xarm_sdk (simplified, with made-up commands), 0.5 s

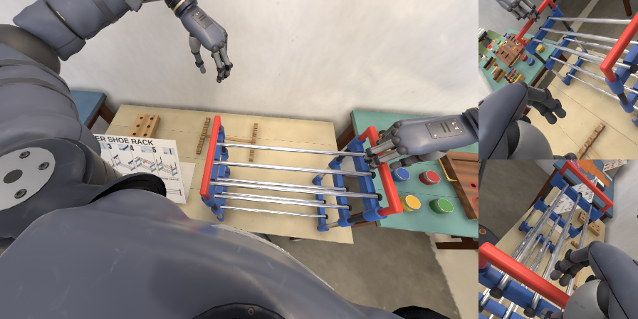R 402 -201 393, -1 3 -100, -35 94 3, 37, tips 15 21 125, 23 73 125, 6 72 125, -10 40 66, -21 39 60. L 468 280 430, -1 0 -100, 9 100 0, 45, tips 15 -16 124, 24 -76 125, 7 -77 126, -10 -41 66, -22 -40 59. Base. Head 25 63. Camera 107 27 750, 41 19 -89, 42 -91 0
right.set_servo_cartesian([401.7, -201.1, 392.7, 178.5, 0.2, -159.8])
right.set_gripper_position(323)
right.move_thumb(14.8, 21.0, 124.7)
right.move_index(23.4, 72.5, 125.1)
right.move_middle(6.4, 72.4, 125.0)
right.move_ring(-9.7, 40.0, 66.3)
right.move_little(-21.3, 39.1, 59.7)
left.set_servo_cartesian([467.9, 279.8, 430.2, -179.7, -0.3, 175.0])
left.set_gripper_position(402)
left.move_thumb(14.7, -16.3, 124.4)
left.move_index(24.2, -76.4, 125.2)
left.move_middle(6.8, -77.0, 125.5)
left.move_ring(-9.7, -40.6, 65.8)
left.move_little(-21.6, -39.5, 59.4)
base.move(0.0, 0.0, 0.0)
head.move(25.0, 63.0)

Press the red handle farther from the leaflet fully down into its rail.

right.set_servo_cartesian([401.8, -200.8, 392.6, 178.5, 0.3, -159.8])
right.set_gripper_position(221)
right.move_thumb(14.8, 26.9, 123.6)
right.move_index(23.4, 67.3, 125.1)
right.move_middle(6.4, 66.1, 125.0)
right.move_ring(-9.8, 40.5, 66.2)
right.move_little(-21.0, 39.1, 59.6)
left.set_servo_cartesian([467.7, 279.7, 430.3, -179.7, -0.3, 175.0])
left.set_gripper_position(401)
left.move_thumb(14.8, -16.4, 124.4)
left.move_index(24.2, -76.5, 125.1)
left.move_ring(-9.7, -40.6, 65.4)
left.move_little(-21.4, -39.7, 59.4)
